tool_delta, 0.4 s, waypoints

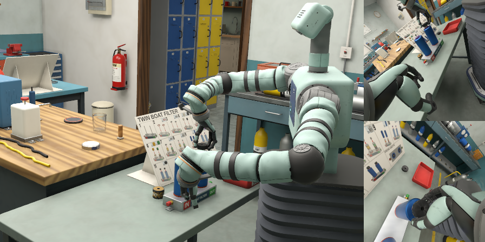R 99 521 1598, -22 97 -13, 83 26 49, 43, tips 13 11 105, 18 67 105, 4 67 105. L 51 574 1201, 17 98 8, 36 1 -93, 21, tips 14 -16 90, 14 -63 92, 5 -36 62. Base. Camera 722, 1 26 97, 100 -4 0

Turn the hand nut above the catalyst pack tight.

R501501500500500498492t500506500i500495500m500494500 L500500500500500500501t500500500i500500500m500500500 B500500500
